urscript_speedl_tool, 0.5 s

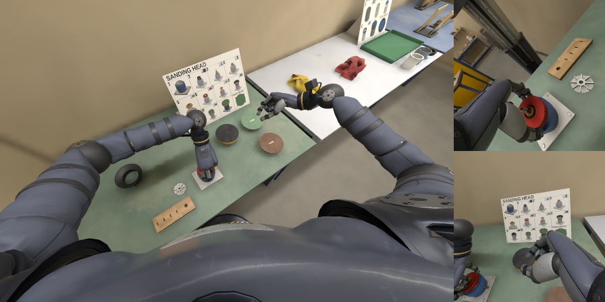R 135 447 409, -67 68 -29, -39 0 92, 5, tips 16 33 125, 16 62 125, 7 44 75, -10 40 66, -21 39 60. L -92 602 246, 0 100 1, -28 0 96, 63, tips 15 -5 124, 24 -82 125, 7 -83 125, -10 -42 56, -22 -42 51. Base. Camera 690, 0 87 49, 100 0 0

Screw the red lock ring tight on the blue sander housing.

speedl(in_tool([0.000, 0.000, 0.000, 0.00, 0.00, 0.00]), a=5) # right
rq_move(241) # right
set_thumb([0.000, 0.000, 0.000]) # right
set_index([0.000, 0.000, 0.000]) # right
set_middle([0.000, 0.000, 0.000]) # right
set_ring([0.000, 0.000, 0.000]) # right
set_little([0.000, 0.000, 0.000]) # right
speedl(in_tool([0.005, 0.003, 0.000, 0.00, -0.01, 1.91]), a=5) # left
rq_move(126) # left
set_thumb([0.000, 0.038, 0.004]) # left
set_index([0.002, -0.018, 0.002]) # left
set_middle([0.001, -0.018, 0.003]) # left
set_ring([0.001, -0.001, -0.001]) # left
set_little([0.000, 0.000, 0.000]) # left
set_base([0.000, 0.000, 0.000])
